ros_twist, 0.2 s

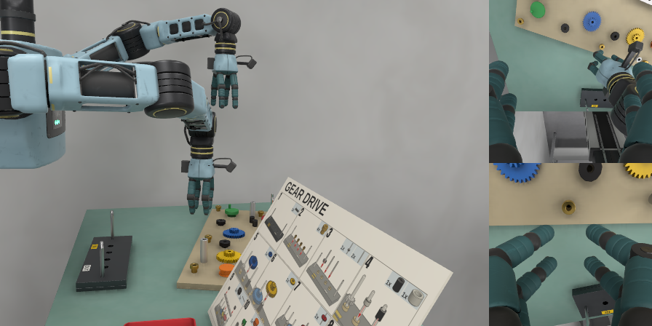R 449 106 113, 0 0 -100, -31 -95 0, 29, tips 19 -23 131, 19 22 131, -19 22 131, -19 -22 131. L 527 216 387, 0 0 -100, 0 -100 0, 112, tips 19 66 131, 19 -66 131, -19 -66 131, -19 66 131. Base. Camera 288 -951 424, 25 95 -17, 97 -25 3

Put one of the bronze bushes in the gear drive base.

right_twist: {linear: {x: -0.005, y: 0.009, z: 0.001}, angular: {x: 0.00, y: 0.00, z: 0.00}}
right_gripper: {position: 0.029}
right_thumb: {thumb_x: 0.000, thumb_y: 0.000, thumb_z: 0.000}
right_index: {index_x: 0.000, index_y: 0.000, index_z: 0.000}
right_middle: {middle_x: 0.000, middle_y: 0.000, middle_z: 0.000}
right_ring: {ring_x: 0.000, ring_y: 0.000, ring_z: 0.000}
left_twist: {linear: {x: -0.006, y: 0.012, z: 0.001}, angular: {x: 0.00, y: 0.00, z: 0.00}}
left_gripper: {position: 0.112}
left_thumb: {thumb_x: 0.000, thumb_y: 0.000, thumb_z: 0.000}
left_index: {index_x: 0.000, index_y: 0.000, index_z: 0.000}
left_middle: {middle_x: 0.000, middle_y: 0.000, middle_z: 0.000}
left_ring: {ring_x: 0.000, ring_y: 0.000, ring_z: 0.000}
cmd_vel: {linear: {x: -0.002, y: 0.003}, angular: {z: 0.00}}
